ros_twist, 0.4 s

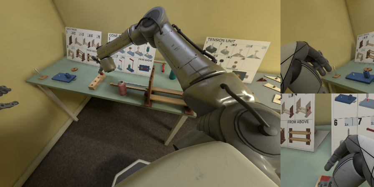R 849 -96 75, 50 51 -71, 71 -70 0, 13, tips 15 30 134, 16 71 135, 7 47 80, -11 44 71. L 632 307 204, 63 -28 -73, -78 -24 -58, 45, tips 14 -20 134, 25 -81 135, 7 -81 135, -11 -82 132. Base. Head -30 47. Camera 125 -38 515, 59 -34 -73, -50 -87 0

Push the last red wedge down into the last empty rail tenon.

right_twist: {linear: {x: 0.000, y: 0.000, z: -0.064}, angular: {x: 0.00, y: 0.00, z: 0.00}}
right_gripper: {position: 0.007}
right_thumb: {thumb_x: 0.002, thumb_y: 0.010, thumb_z: 0.000}
right_index: {index_x: 0.004, index_y: -0.012, index_z: 0.000}
right_middle: {middle_x: 0.000, middle_y: 0.000, middle_z: 0.000}
right_ring: {ring_x: 0.000, ring_y: 0.000, ring_z: 0.000}
left_twist: {linear: {x: 0.000, y: 0.000, z: 0.000}, angular: {x: 0.00, y: 0.00, z: 0.00}}
left_gripper: {position: 0.045}
left_thumb: {thumb_x: 0.000, thumb_y: 0.000, thumb_z: 0.000}
left_index: {index_x: 0.000, index_y: 0.000, index_z: 0.000}
left_middle: {middle_x: 0.000, middle_y: 0.000, middle_z: 0.000}
left_ring: {ring_x: 0.000, ring_y: 0.000, ring_z: 0.000}
cmd_vel: {linear: {x: 0.000, y: 0.000}, angular: {z: 0.000}}
head: {pan: 0.00, tilt: 0.00}
